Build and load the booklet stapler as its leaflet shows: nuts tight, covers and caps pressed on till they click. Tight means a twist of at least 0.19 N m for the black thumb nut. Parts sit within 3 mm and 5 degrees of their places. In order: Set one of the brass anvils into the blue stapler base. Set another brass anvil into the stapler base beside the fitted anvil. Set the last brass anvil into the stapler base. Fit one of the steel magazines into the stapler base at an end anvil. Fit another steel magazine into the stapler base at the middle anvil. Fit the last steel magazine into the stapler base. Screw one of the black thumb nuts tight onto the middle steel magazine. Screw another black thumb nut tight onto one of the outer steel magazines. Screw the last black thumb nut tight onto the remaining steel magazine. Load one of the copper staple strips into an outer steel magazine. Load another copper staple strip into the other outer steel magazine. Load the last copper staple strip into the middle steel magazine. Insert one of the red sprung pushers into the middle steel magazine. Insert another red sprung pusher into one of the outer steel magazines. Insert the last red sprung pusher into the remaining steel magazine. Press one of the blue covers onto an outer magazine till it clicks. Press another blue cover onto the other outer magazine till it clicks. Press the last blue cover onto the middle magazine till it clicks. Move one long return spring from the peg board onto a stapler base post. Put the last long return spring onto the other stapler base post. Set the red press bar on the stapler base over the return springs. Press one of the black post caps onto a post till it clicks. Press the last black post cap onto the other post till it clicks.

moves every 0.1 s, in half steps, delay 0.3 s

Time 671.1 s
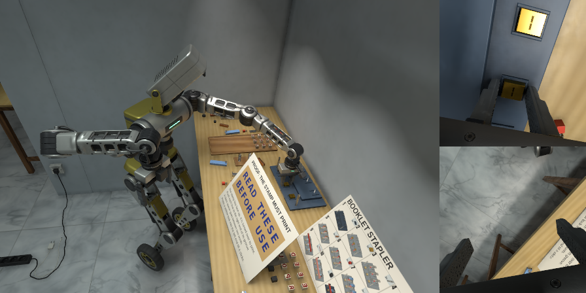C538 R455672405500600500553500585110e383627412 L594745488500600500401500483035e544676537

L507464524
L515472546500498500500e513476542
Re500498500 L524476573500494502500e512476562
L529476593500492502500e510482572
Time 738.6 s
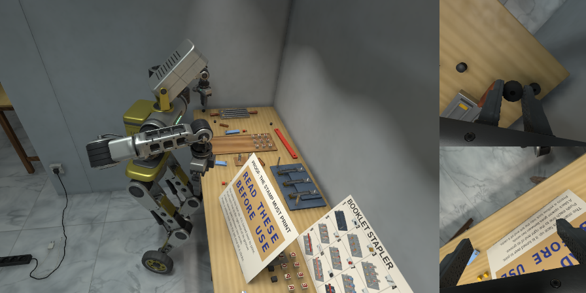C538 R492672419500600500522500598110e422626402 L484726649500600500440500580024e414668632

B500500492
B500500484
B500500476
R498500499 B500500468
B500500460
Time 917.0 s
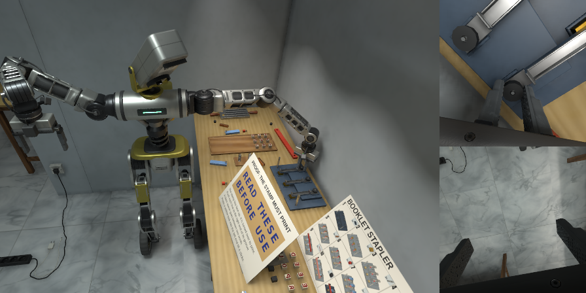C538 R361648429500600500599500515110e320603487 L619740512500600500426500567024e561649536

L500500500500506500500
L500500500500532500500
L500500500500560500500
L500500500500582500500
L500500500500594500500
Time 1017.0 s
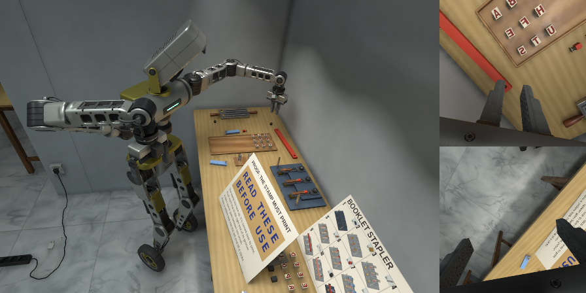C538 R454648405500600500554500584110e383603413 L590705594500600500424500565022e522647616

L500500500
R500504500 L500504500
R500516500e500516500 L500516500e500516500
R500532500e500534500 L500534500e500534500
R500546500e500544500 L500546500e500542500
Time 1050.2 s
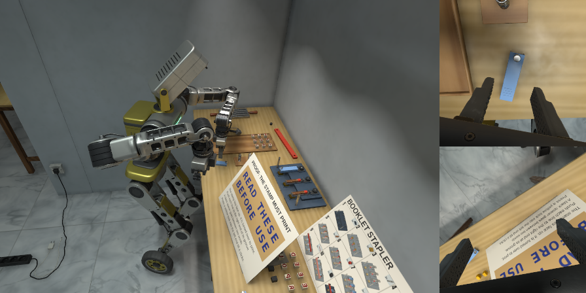C538 R492671420500600500521500598110e423627403 L512732528500600500486500401049e525680599

L497510501500498500493
L495522502
L494538504500498500496
L494552504501498498500
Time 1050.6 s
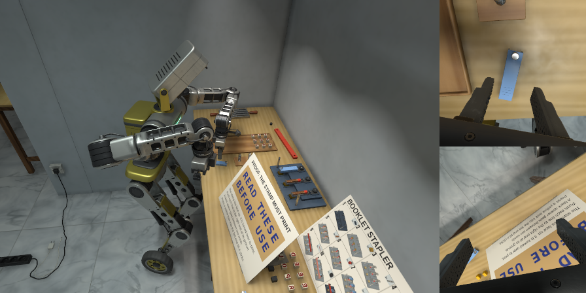C538 R492671420500600500521500598110e423627403 L511733527500600500485500401048e526681598

L495554502
L497546501
L500534500
L500522500
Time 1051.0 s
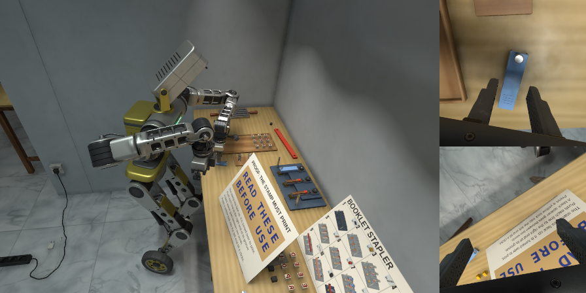C538 R492671420500600500521500598110e423627403 L510742528500600500486500401038e524685599

L500512500
L500504500
hold
hold
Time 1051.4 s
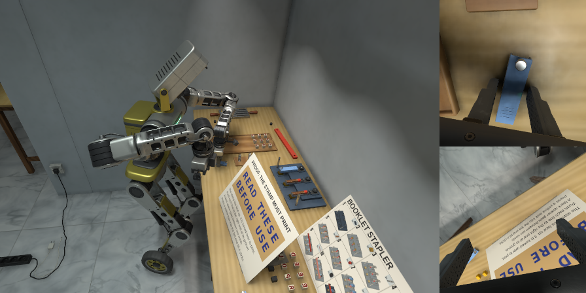C538 R492671420500600500521500598110e423627403 L510749528500600500486500401038e523689599

L500500500500500500493
hold
hold
L500500500500500500493
hold
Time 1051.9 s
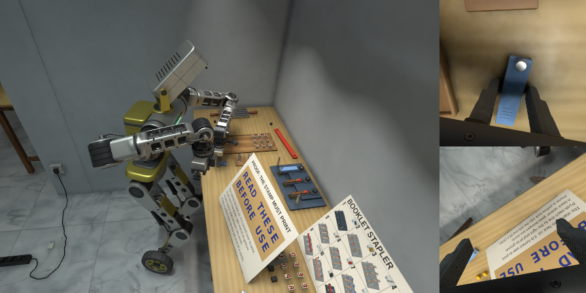C538 R492671420500600500521500598110e423627403 L510749528500600500486500401031e523690599

L500500500500500500493
hold
hold
hold
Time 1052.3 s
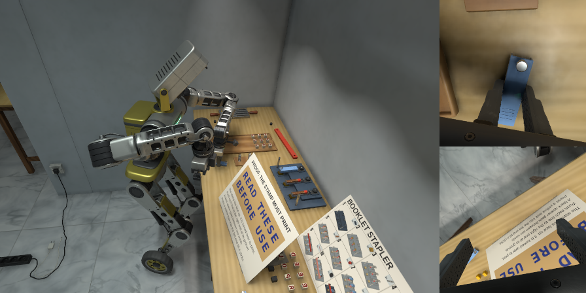C538 R492671420500600500521500598110e423627403 L510749528500600500486500401025e523690599

hold
L500492500
L500480500
L500466500
L500454500
L500436500
L500420500
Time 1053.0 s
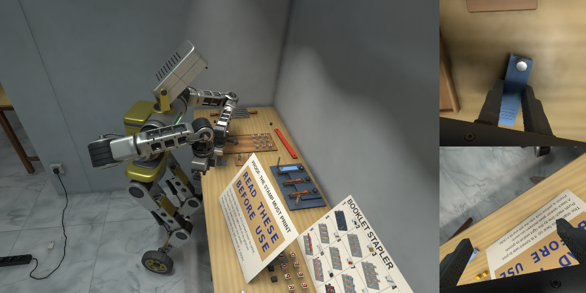C538 R492671420500600500521500598110e423627403 L510747528501600500486500401024e524689599

L500414500
L500416500e509450495
L500428500e507454494
L500442500
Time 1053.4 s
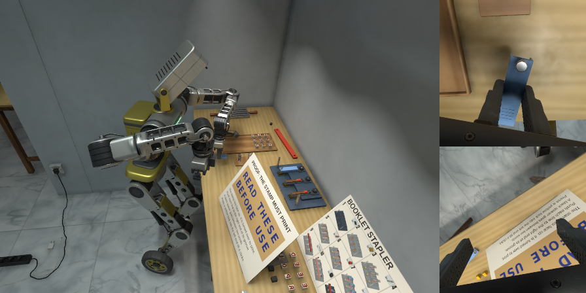C538 R492671420500600500521500598110e423627403 L510733528501600500486500401024e525682598

L500462500
L501478498
L500490500
L500496500
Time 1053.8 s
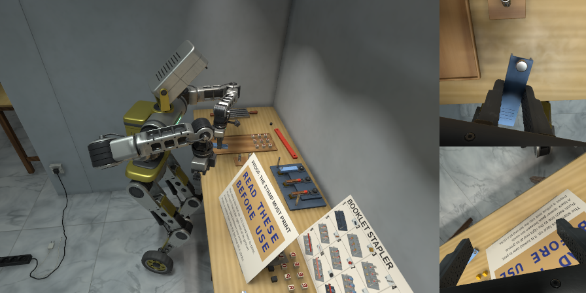C538 R492671420500600500521500598110e423627403 L509717528501600500486500401024e527672597

hold
hold
B500500497
B500500490
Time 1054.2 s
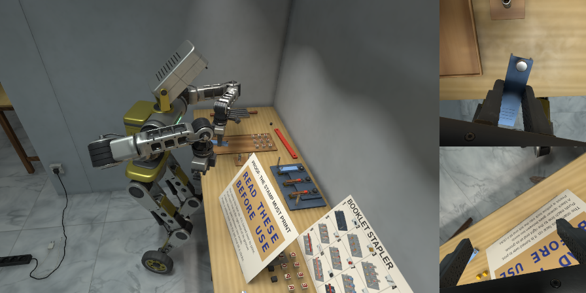C538 R492671420500600500521500598110e423627403 L510714528500600500486500401024e527671597

B500500480
B500500470
R498500499 B500500461
B500500452
L499500498 B500500443
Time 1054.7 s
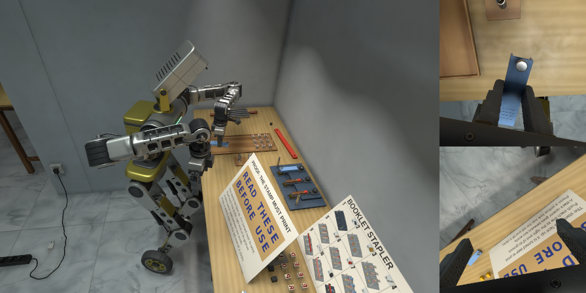C538 R489671418500600500524500597110e419627403 L510714526500600500483500401024e529671594

R499500498 B500500436
B500500431
B500500427
B500500424
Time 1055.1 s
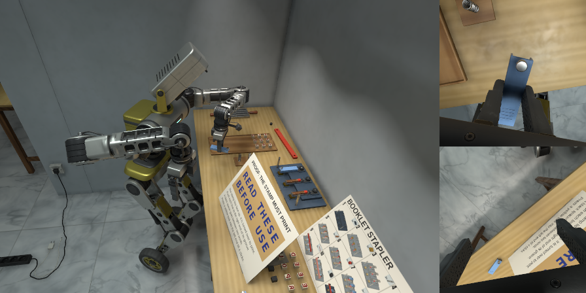C538 R474671411500600500538500593110e403627406 L510714514500600500469500405024e539671579

B500500423
B500500422
B500500423
B500500426
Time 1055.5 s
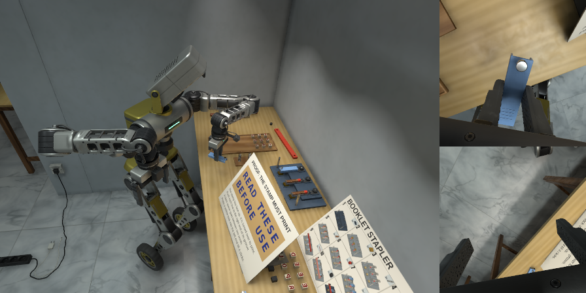C538 R448671404500600500557500582110e378627416 L507714497500600500449500414024e550671554

B500500430
B500500436
B500500442
B500500449
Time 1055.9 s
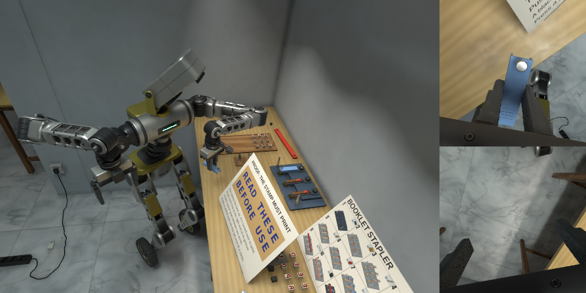C538 R421671404500600500575500566110e355627431 L499714480500600500430500429024e554671525

B500500458
B500500468
R503500501 B500500477
L503500501 B500500487
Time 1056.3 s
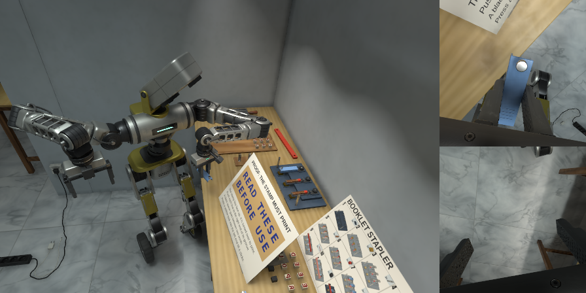C538 R400671408500600500586500551110e340627447 L491714469500600500418500442024e553671503

R502500499
R502500499
hold
hold
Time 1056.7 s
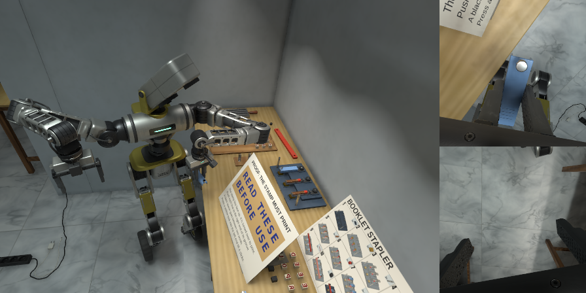C538 R392671411500600500589500545110e335627454 L487714465501600500414500449024e552671494

hold
L508494502
L517486506500498500500
L532476512500488500500
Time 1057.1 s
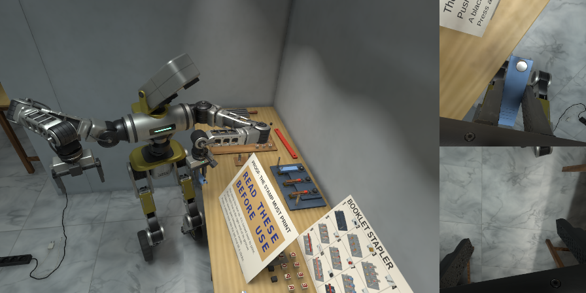C538 R392671411500600500589500545110e335627454 L487714465500600500414500449024e552671495

L546466515500474500500
L560454521500460500500
L569446525500448500500
L577440530500436500500
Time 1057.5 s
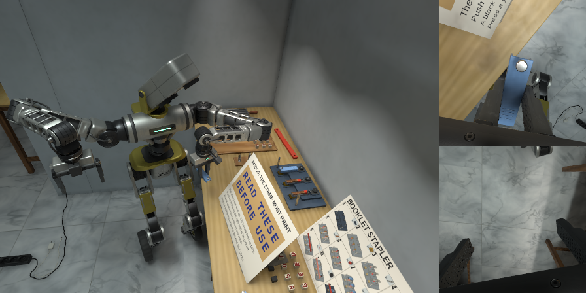C538 R392671411500600500589500545110e335627454 L493710467500600500418500443024e554669499

L578438532502428499500
L573440532502426499500
L568442530500424500500
L563444533500424500500
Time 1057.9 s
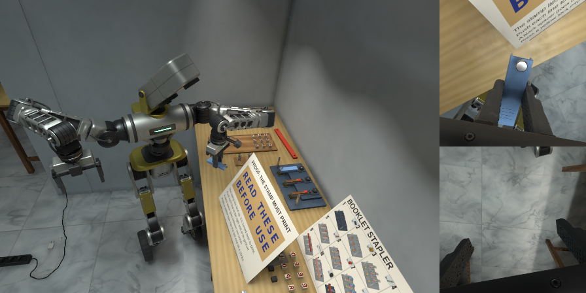C538 R392671411500600500589500545110e335627454 L508698473500600499449499414024e561665515

L558448534502424499500e499482556
L555452528502428499500e496474553
L556456521500430500500e491468553
L558462513500432500500e489466545
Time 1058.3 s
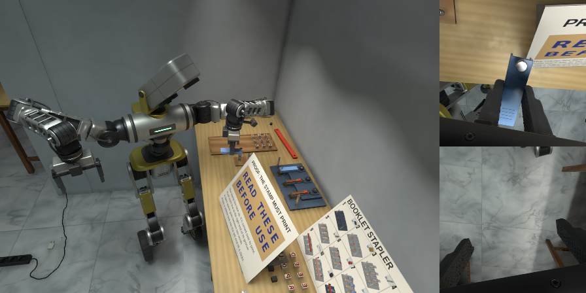C538 R392671411500600500589500545110e335627454 L523685480500600499505499400024e562661531

L560468505500434500500e489468536
L563476494500432500500e491476521
L566484483499430498500e494482506
L564490475501432497500e498484492
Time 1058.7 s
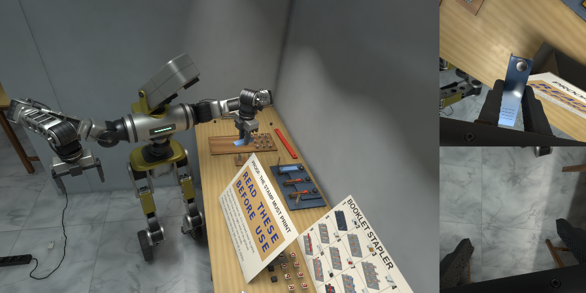C538 R392671411500600500589500545110e335627454 L536676484500600500556500417024e561655543

L561494470500432500500e500488484
L559504471500434500500e500492484
L559512474499436498500
L558520476499436498500
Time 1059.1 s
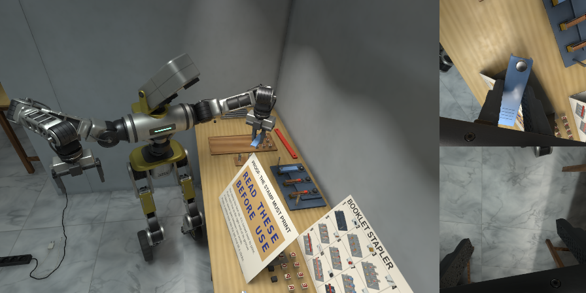C538 R392671411500600500589500545110e335627454 L550672480500600500590500457024e559650545

L557530479500434500500
L556540482500430500500
L556548484499428498500
L554556490499428498500
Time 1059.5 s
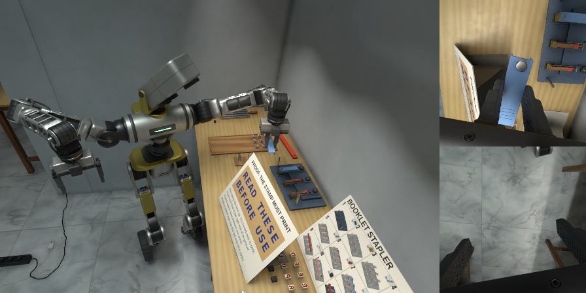C538 R392671411500600500589500545110e335627454 L563676475500600500600500506024e559649541

L553562493500426500500e502508496
L553568495500424500500
L553570495499424498500
L554578497500424500500
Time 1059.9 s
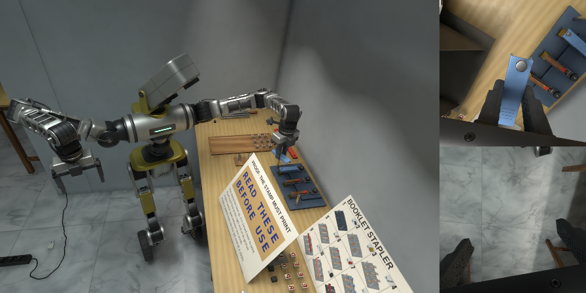C538 R392671411500600500589500545110e335627454 L575687472500600500581500558024e560652539

L555584499500426500500
L557590500499428498500
L559590499499432498500
L556582498498444501500e503514468
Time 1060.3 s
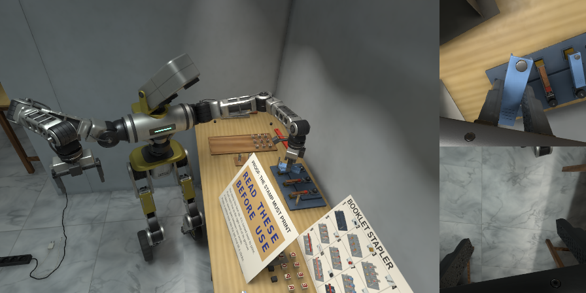C538 R392671411500600500589500545110e335627454 L587704471499600500535500594024e561656538

L551572496498460501500
L545562498499478498500
L537554497
L526540497
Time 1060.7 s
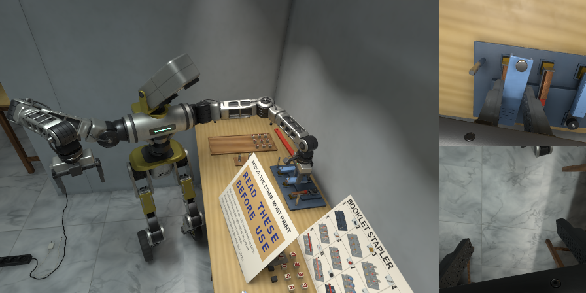C538 R392671411500600500589500545110e335627454 L600723471499600500489500599024e562660532

L512526498
L503512498
hold
hold
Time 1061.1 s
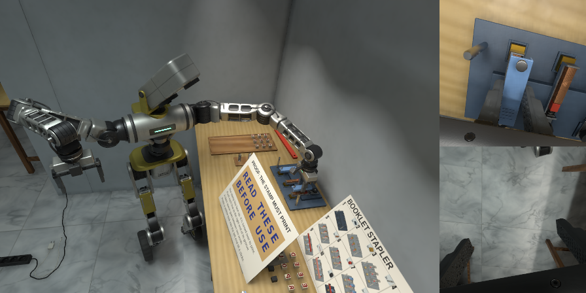C538 R392671411500600500589500545110e335627454 L607734470500600500483500599024e562665525

hold
L499506498
L500512496
L501512497
L502510499
